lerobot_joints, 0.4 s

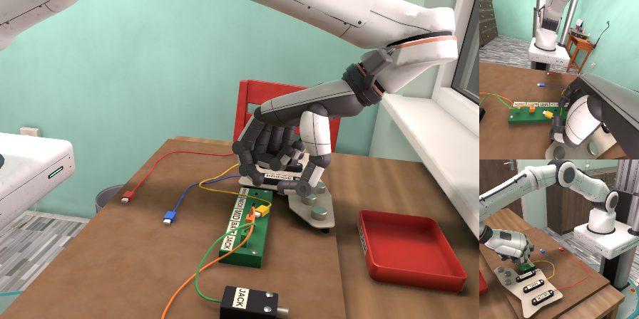R joints -4 55 53 -110 -153 99, 601 18 828, -18 -27 -95, -90 43 5, 10, tips 24 44 155, 25 89 157, 8 62 105, -14 57 94, -30 55 84. Torso joints 397. Base. Camera 621 -515 1106, -12 91 -40, 99 15 6
{"j1.pos": -3.8, "j2.pos": 55.4, "j3.pos": 52.9, "j4.pos": -110.3, "j5.pos": -152.5, "j6.pos": 99.2, "grip.pos": 8, "thumb_x.pos": 24.0, "thumb_y.pos": 43.8, "thumb_z.pos": 154.6, "index_x.pos": 25.2, "index_y.pos": 89.3, "index_z.pos": 156.9, "middle_x.pos": 8.4, "middle_y.pos": 61.6, "middle_z.pos": 105.0, "ring_x.pos": -14.0, "ring_y.pos": 57.0, "ring_z.pos": 93.9, "little_x.pos": -30.2, "little_y.pos": 55.5, "little_z.pos": 84.4, "t1.pos": 396.6, "forward.pos": 0.0, "left.pos": 0.0, "turn_left.pos": 0.0}

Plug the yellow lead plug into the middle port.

{"j1.pos": -7.5, "j2.pos": 59.6, "j3.pos": 49.0, "j4.pos": -112.3, "j5.pos": -158.9, "j6.pos": 108.3, "grip.pos": 8, "thumb_x.pos": 24.2, "thumb_y.pos": 44.7, "thumb_z.pos": 154.6, "index_x.pos": 24.3, "index_y.pos": 88.8, "index_z.pos": 156.8, "middle_x.pos": 8.8, "middle_y.pos": 61.4, "middle_z.pos": 104.4, "ring_x.pos": -14.0, "ring_y.pos": 57.1, "ring_z.pos": 94.0, "little_x.pos": -29.8, "little_y.pos": 55.5, "little_z.pos": 84.4, "t1.pos": 396.7, "forward.pos": -0.2, "left.pos": 0.0, "turn_left.pos": 0.0}
